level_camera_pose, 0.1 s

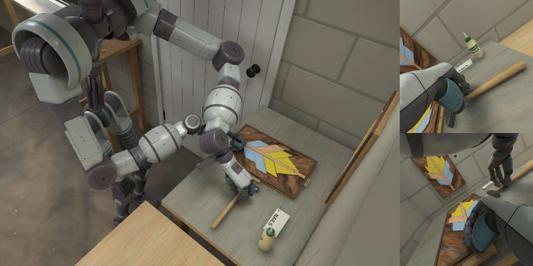R 229 1007 905, 87 40 28, 33 -7 -94, 0, tips 25 51 133, 28 65 135, 9 56 81. L 184 1013 631, 14 99 -1, -80 12 59, 6, tips 21 -46 152, 34 -72 154, 8 -72 154. Base. Camera 1897, 2 73 69, 100 -3 0
R557752476587540528533493406000t500500500i500500500m500500500 L546753408514599499420512559006t500500500i500500500m500500500 B500500500

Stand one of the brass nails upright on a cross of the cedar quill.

R557752476588540528533493406000t500503499i501497499 L546750408514599499420512559000t505467484i496518493m499516492
